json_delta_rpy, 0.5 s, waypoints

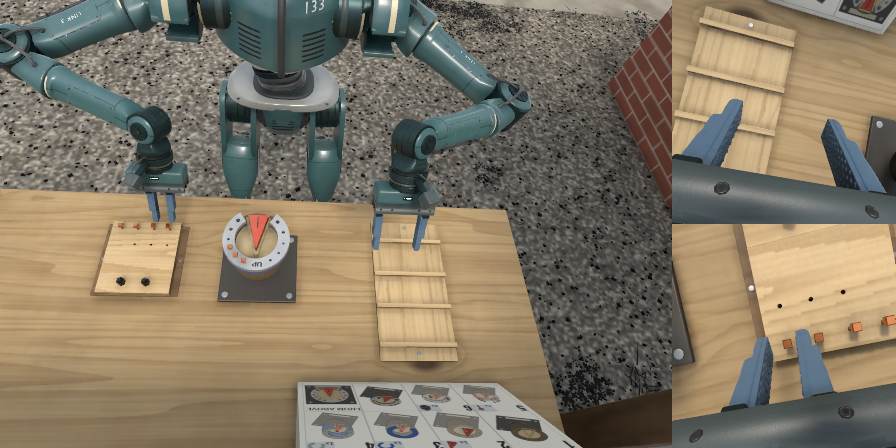R 393 -246 79, 41 -1 -91, 0 -100 1, 22. L 504 236 189, 52 0 -86, 1 -100 1, 70. Base. Camera 896 26 913, -51 11 -85, 3 99 11

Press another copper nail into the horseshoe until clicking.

{"right": {"position": {"x": -2.4, "y": -2.4, "z": -18.4}}, "left": {"position": {"x": 0.0, "y": -0.1, "z": -0.3}}, "base": {"forward": -0.3, "left": 0.0, "turn_left": 0.0}}
